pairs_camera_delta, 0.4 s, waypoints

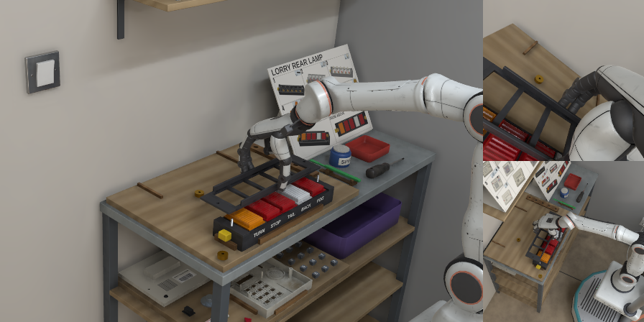R 58 36 1842, -8 88 48, -74 -37 56, 91, tips 21 9 177, 34 122 178, 9 122 178, -14 61 79, -31 59 72. Camera 969, 7 -89 -45

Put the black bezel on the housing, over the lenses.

position x=+17 y=+9 z=-12 rotation rx=-0.2 ry=+0.7 rz=-0.4 grip=-14 thumb thumb_x=+1 thumb_y=+13 thumb_z=+0 index index_x=-1 index_y=-6 index_z=+0 middle middle_x=+0 middle_y=-7 middle_z=-1 ring ring_x=+0 ring_y=+0 ring_z=+0 little little_x=+1 little_y=+0 little_z=+1
